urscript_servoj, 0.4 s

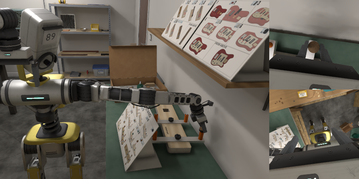R joints 157 6 -104 77 -25 102 -111, 278 22 512, 0 0 -100, 0 -100 0, 110. L joints 97 67 106 43 -98 -54 -27, 86 866 128, 3 42 -91, 100 -8 0, 37. Torso joints 476. Base. Camera 927 326 783, -90 14 -42, 14 99 4
servoj([2.7325, 0.1086, -1.8096, 1.3358, -0.4330, 1.7868, -1.9295]) # right
rq_move(0) # right
servoj([1.7009, 1.1733, 1.8518, 0.7537, -1.7062, -0.9408, -0.4759]) # left
rq_move(170) # left
set_torso([0.476])
set_base([0.000, 0.000, 0.0000])

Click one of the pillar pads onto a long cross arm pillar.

servoj([1.7015, 1.1668, 1.8546, 0.7657, -1.7034, -0.9363, -0.4826]) # left
rq_move(255) # left
